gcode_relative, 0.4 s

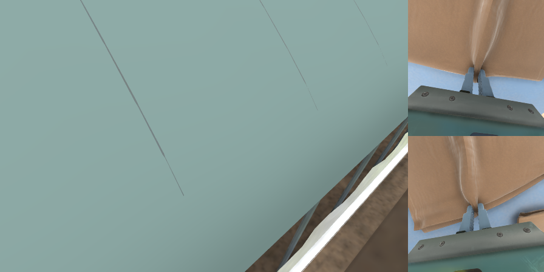R 471 160 44, 0 19 -98, 100 -1 0, 11. L 475 394 45, 1 0 -100, -100 0 -1, 12. Base. Camera 1295 -661 1065, -57 49 -66, 64 77 2

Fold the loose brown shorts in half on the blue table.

T1 G91 G1 X-0.6 Y-0.3 Z48.1 A-1.8 B-0.5 C-0.2 S8.4
T2 G91 G1 X-0.2 Y-0.2 Z48.5 A0.0 B0.0 C0.0 S8.2
